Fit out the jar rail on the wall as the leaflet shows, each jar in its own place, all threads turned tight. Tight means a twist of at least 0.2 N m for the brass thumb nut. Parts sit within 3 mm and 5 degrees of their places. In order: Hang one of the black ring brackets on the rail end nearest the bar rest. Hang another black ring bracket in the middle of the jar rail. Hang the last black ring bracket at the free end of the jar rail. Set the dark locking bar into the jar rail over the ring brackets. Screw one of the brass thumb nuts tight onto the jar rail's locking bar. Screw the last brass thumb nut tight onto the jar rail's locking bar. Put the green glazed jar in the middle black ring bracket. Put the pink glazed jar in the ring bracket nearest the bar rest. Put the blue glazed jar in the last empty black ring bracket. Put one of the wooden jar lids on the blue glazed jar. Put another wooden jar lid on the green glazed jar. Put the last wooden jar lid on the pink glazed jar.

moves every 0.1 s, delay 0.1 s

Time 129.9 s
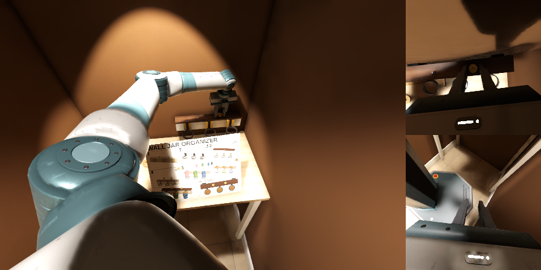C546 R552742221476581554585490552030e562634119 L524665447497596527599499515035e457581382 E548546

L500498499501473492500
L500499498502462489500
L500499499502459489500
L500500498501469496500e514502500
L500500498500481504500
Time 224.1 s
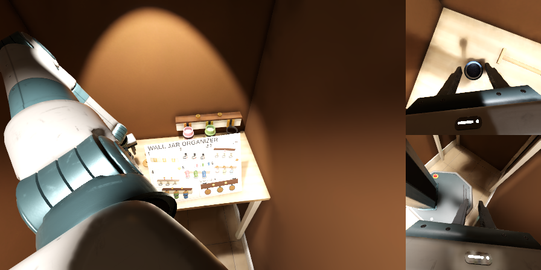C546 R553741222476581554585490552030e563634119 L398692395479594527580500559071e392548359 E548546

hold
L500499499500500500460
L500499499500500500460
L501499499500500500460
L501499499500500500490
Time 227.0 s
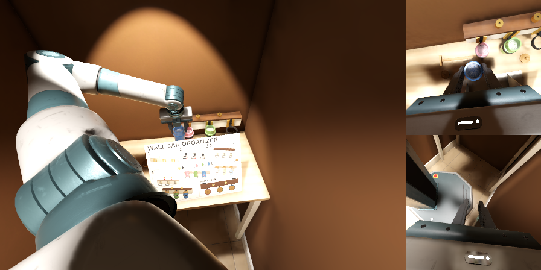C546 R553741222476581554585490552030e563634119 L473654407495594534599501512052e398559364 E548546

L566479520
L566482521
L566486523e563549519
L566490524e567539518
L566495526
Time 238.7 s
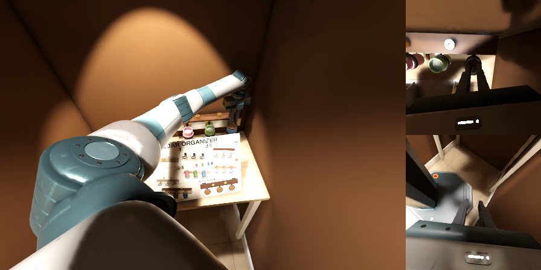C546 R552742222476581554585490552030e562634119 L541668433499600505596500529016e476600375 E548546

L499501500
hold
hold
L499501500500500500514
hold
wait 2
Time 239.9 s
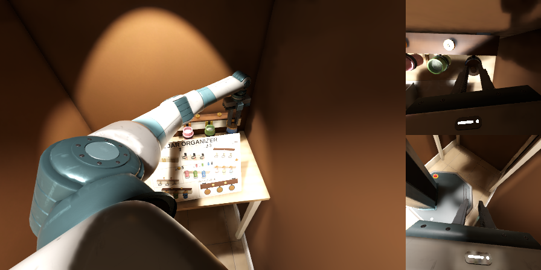C546 R552741221476581554585490552030e562634119 L541668433499600505596500529030e476600375 E548546

L500485498
L500474498
L497468496500501500500
L482473492498506500500
L465483486496512499500
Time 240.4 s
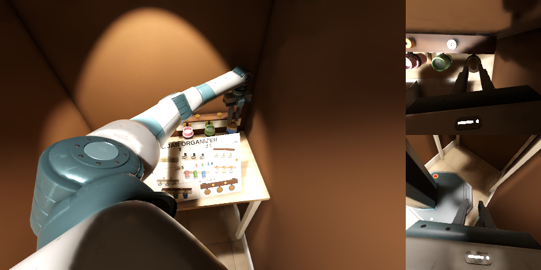C546 R552741221476581554585490552030e562634119 L541661432499600505596500528030e475598376 E548546

L452494483494518499500
L446499481493521499500
L446501481492523499500e448495500
L448502481492523500500
L449503480492523501500
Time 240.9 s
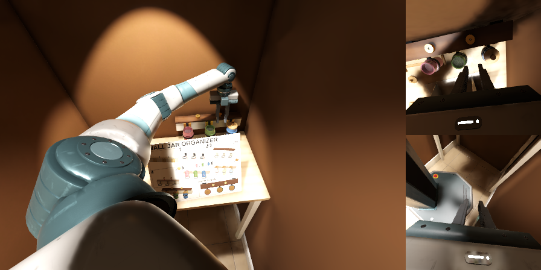C546 R553741221476581554585490552030e563634119 L522659426500600497600500503030e456598377 E548546

L449504480492523501500
L446504480492523501500
L443504480492523502503
L439506478493520502500
L436507477494516502500
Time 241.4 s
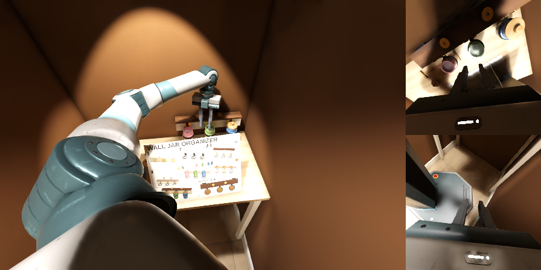C546 R553741221476581554585490552030e563634119 L501661419496599488596500471033e438594375 E548546

L434510477496510501500
L434513478
L434517478
L436520479499501500503
L437524480
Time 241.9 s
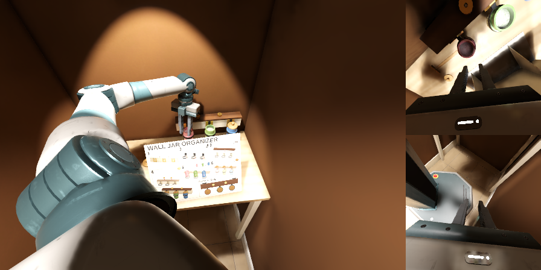C546 R553741222476581554585490552030e563634119 L475667411493599484592500460033e416586370 E548546

L439527481
L439529481
L439530482
L439530482
L439530482
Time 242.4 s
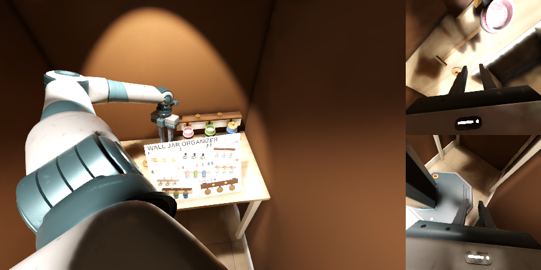C546 R553741222476581554585490552030e563634119 L450679404493598484592499460036e401572365 E548546

L441529483
L444527484
L452523487
L461518489
L475512492
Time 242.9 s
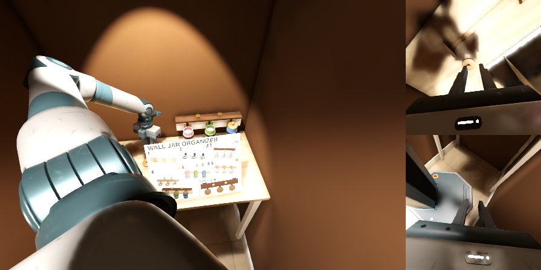C546 R553741222476581554585490552030e563634119 L428690398494598483592499460036e397563363 E548546

L487505496501500501500
L495501498
hold
hold
hold
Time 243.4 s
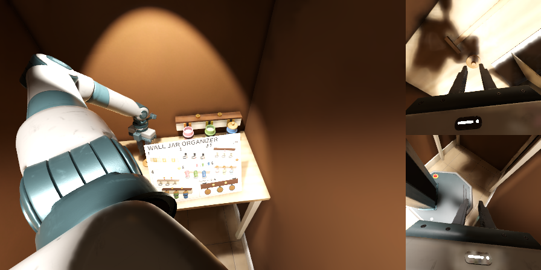C546 R553741222476581554585490552030e563634119 L423693397493598484592500460036e396561363 E548546

hold
hold
L501499498
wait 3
L499509496
L498519495
L497525493
L497526494
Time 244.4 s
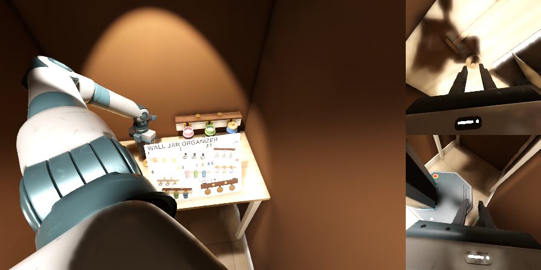C546 R553741222476581554585490552030e563634119 L423695396493598484592500460036e396564362 E548546

L498522495
L499517496
L499510497
hold
hold
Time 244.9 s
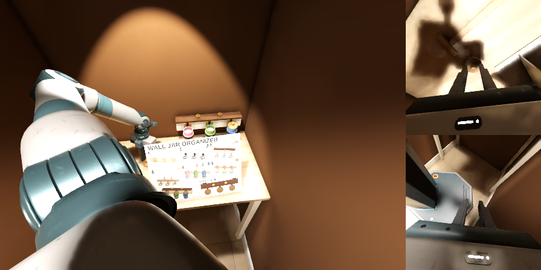C546 R553741222476581554585490552030e563634119 L422704395493598484592500460036e397572361 E548546

hold
L500499499500500500464
hold
hold
hold
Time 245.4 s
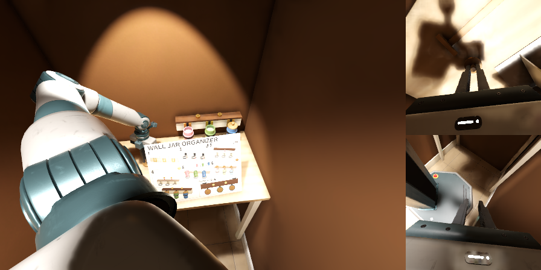C546 R553741222476581554585490552030e563634119 L422705394493598484592500460016e397572361 E548546

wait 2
L510488502
L522476504500499500500
L537465508500496500500
L549459509500491500500
L556457511500483500500
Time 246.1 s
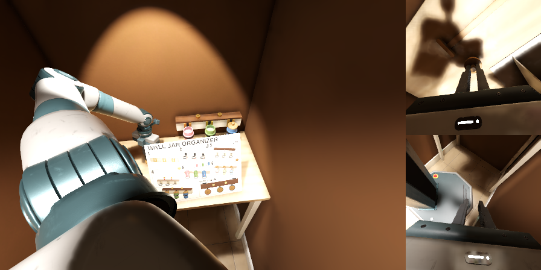C546 R553741222476581554585490552030e563634119 L428699396493598484592500461016e397570362 E548546

L559456512500476500500
L560457512500470499500
L561456512500466499500
L561456511500462499500
L561455511500460500500e513511507
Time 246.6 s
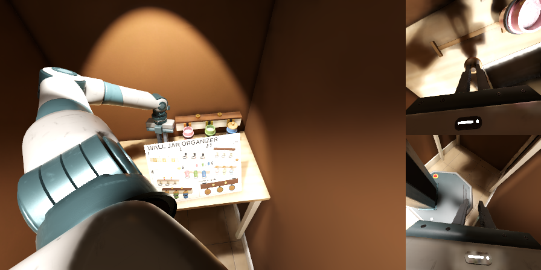C546 R553741222476581554585490552030e563634119 L451682401499599483600500493016e399570364 E548546

L562456512500459500500e515512508
L562458514500458499500
L563464520500458499500
L564472526500458499500
L565481532500460500500
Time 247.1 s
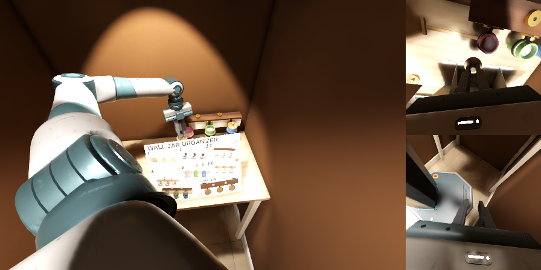C546 R553741222476581554585490552030e563634119 L476666407508599485588500548016e406576367 E548546

L564489536500462500500
L563495538500465500500
L559499537501469500500
L550502532501477500500
L539505525502484500500
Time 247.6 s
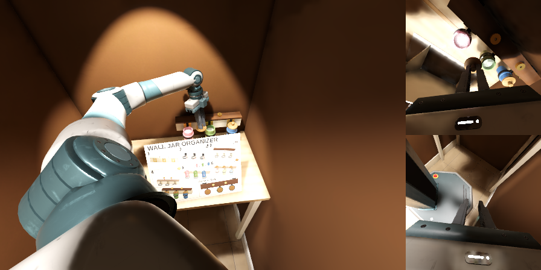C546 R553741222476581554585490552030e563634119 L501662421515598489553501585016e427591373 E548546

L524504515
hold
L503500502501498500500
hold
hold
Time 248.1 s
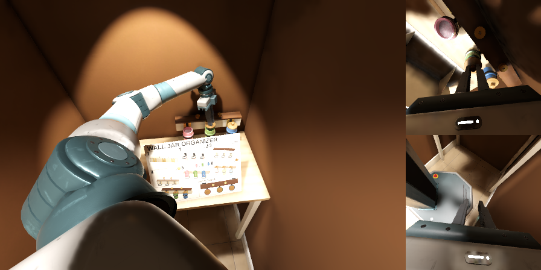C546 R552741221476581554585490552030e562634119 L511663428516598493540500592016e438595375 E548546

hold
L501504499
L501509499
L501512499
L500512499
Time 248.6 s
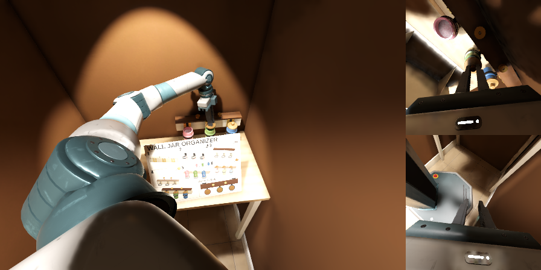C546 R553741222476581554585490552030e563634119 L512665428516598493540500592016e439596375 E548546

L500510499
L500508499
hold
hold
hold
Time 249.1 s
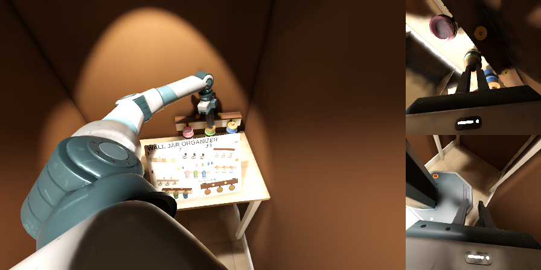C546 R553741222476581554585490552030e563634119 L512669428516598493540500592016e440598374 E548546

L500500499500500500514
hold
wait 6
L499498499
hold
hold
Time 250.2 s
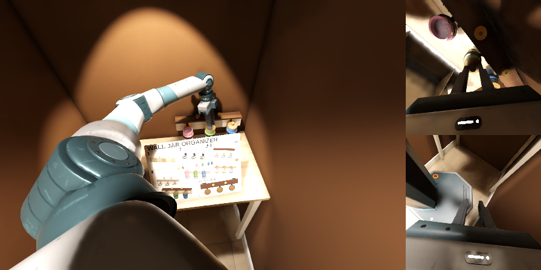C546 R553741222476581554585490552030e563634119 L512669428516598493539500592030e440598374 E548546

L498492499
L497485500
L496474501
L493467498
L486464486
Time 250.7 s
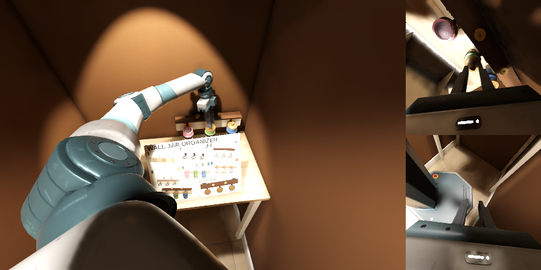C546 R553741221476581554585490552030e563634119 L511664428516599493539500592030e439597374 E548546

L477464471e459477496
L469465457e445470491
L465465449
L463465444
L463467442
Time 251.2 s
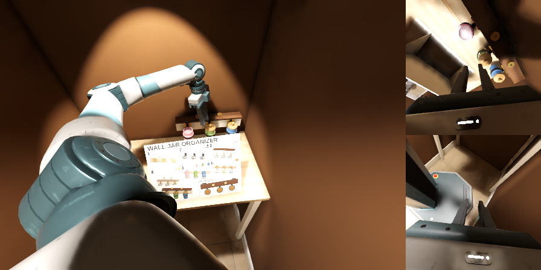C546 R553742221476581554585490552030e563634119 L501651416516599494539499592030e422587373 E548546

L463468441
L463470440
L462472439
L462475438499501500503
L462481436e472404471
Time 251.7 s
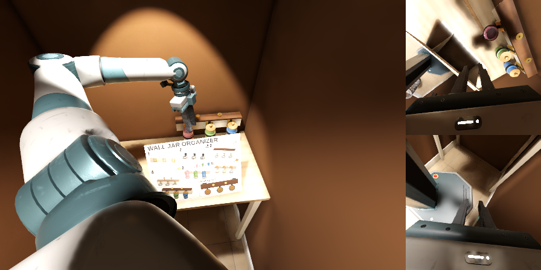C546 R553742222476581554585490552030e563634119 L486639394516599495539499592030e400561365 E548546

L461488435e479412468
L460498437
L458508439498500500504
L455520444499504501500
L453529450500510502500
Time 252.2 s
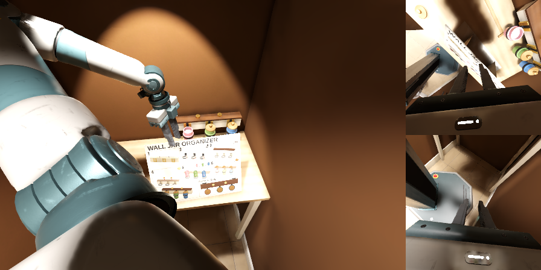C546 R553742222476581554585490552030e563634120 L470637370515599494540499591034e391527354 E548546

L450535457501518504500
L449539463502524505500
L447542468503528506500
L446543472505531507500
L445543474506533507500
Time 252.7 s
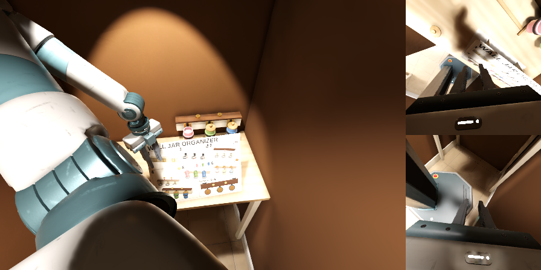C546 R553742222476581554585490552030e563634120 L449653355508600494564499577034e391520350 E548546

L445542477507534506500
L446541480507534506500
L448540482508533505500
L450538484508531504500
L453537485508530503500
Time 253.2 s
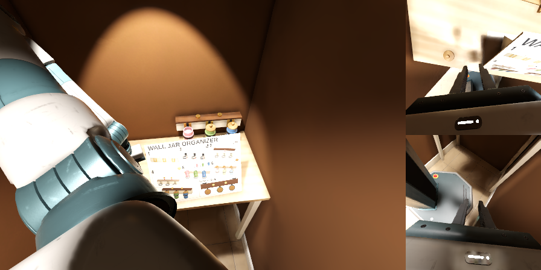C546 R553742222476581554585490552030e563634119 L427670347499600503592499540034e390526352 E548546

L454536486507529503500
L455535486507527502500
L455534487507525501500
L457534488506523501500
L462530489505520500500
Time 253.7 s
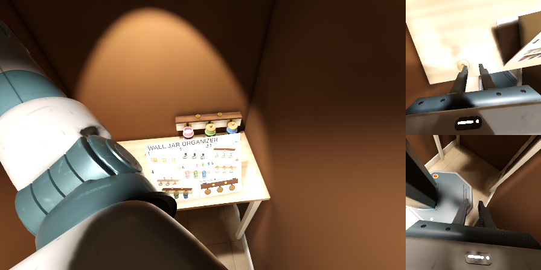C546 R553742222476581554585490552030e563634120 L409685342500599513600500503034e386537352 E548546

L469525491504516500500
L480516493503510500500
L489508496
hold
hold
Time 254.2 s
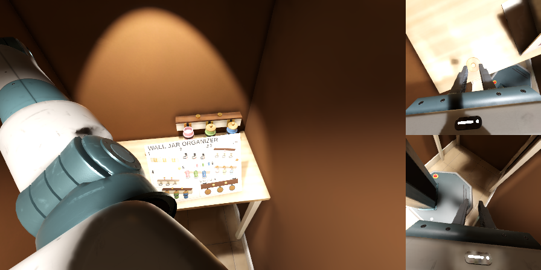C546 R553742222476581554585490552030e563634119 L399693339503598517599500486034e386546353 E548546

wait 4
L501500499
L502500499
hold
L501499500
hold
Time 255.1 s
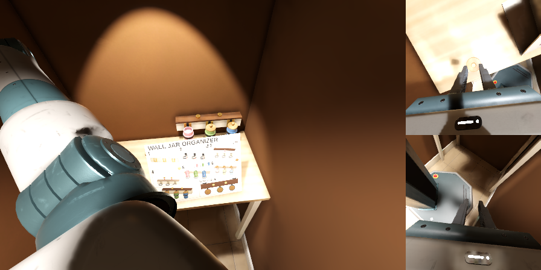C546 R553742222476581554585490552030e563634120 L399693339503598517599500486034e386547353 E548546

hold
hold
L501509501
L502519502
L503526503
L502527504
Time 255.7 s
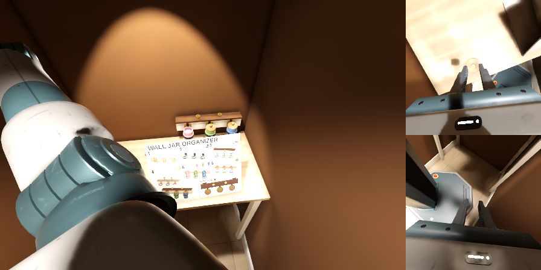C546 R553742222476581554585490552030e563634120 L399697340503598517599500486034e387549354 E548546

L501523503
L501518502
hold
L500505500
hold
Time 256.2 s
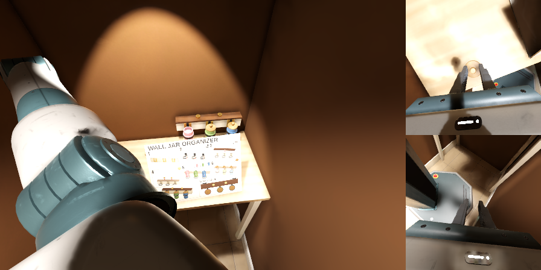C546 R553742222476581554585490552030e563634119 L399705341503598517599500485034e390559357 E548546

hold
hold
L501499499500500500466
hold
hold
hold
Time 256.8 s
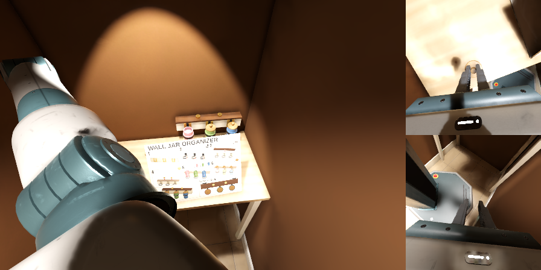C546 R553742222476581554585490552030e563634120 L399705341503598517599500486016e390559357 E548546

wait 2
L505488507500498500500
L509476515500495500500
L515463526500491500500
L520456533500488500500
L525452538500486500500
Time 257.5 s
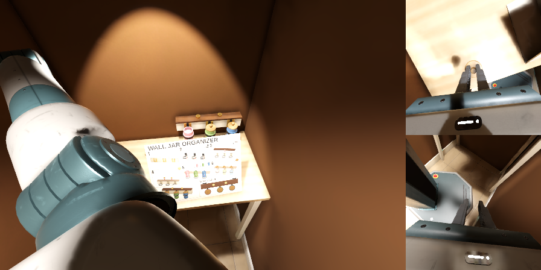C546 R553742222476581554585490552030e563634119 L401700345501598517600500490016e388552355 E548546

L526451541500485499500
L527452543500484499500
L527453545500483499500
L528453545500482500500
L528454546500481500500e519463506
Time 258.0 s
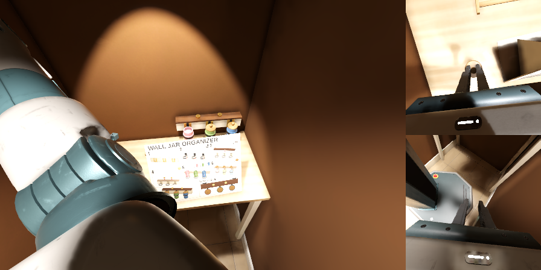C546 R553742222476581554585490552030e563634120 L411681362498598517599500512016e387534352 E548546

L529457547500481500500e522467509
L531460548500481499500
L536467549500481499500
L541474549500482499500
L546482548500483500500
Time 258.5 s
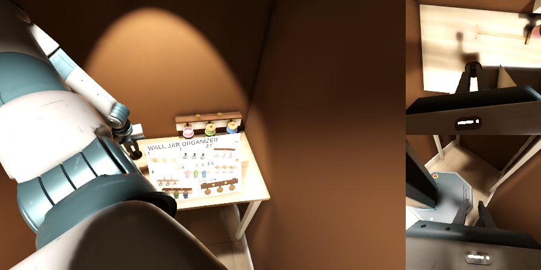C546 R553742222476581554585490552030e563634119 L423664382493598516593500537016e395521355 E548546

L550488546500484500500
L553493543501485500500
L555496542501487499500
L555498541
L556500540
